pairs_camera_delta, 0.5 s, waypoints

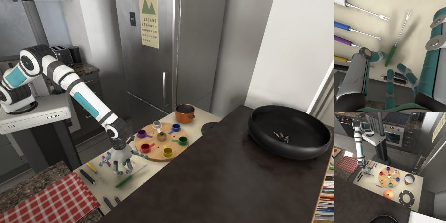R -210 279 892, 1 84 55, 21 53 -82, 38, tips 0 -30 146, 113 -36 129, 15 21 146, -15 21 146, -113 -36 129. Base. Camera 809, 0 -83 -55

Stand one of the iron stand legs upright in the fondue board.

position x=-12 y=+58 z=-59 rotation rx=-0.6 ry=+34.7 rz=+20.6 grip=-5 thumb thumb_x=+0 thumb_y=+5 thumb_z=+0 index index_x=-1 index_y=+0 index_z=+0 middle middle_x=-1 middle_y=-2 middle_z=-1 ring ring_x=+1 ring_y=-2 ring_z=+0 little little_x=+0 little_y=+0 little_z=+0 | base forward=+0 left=+0 turn_left=+0.0
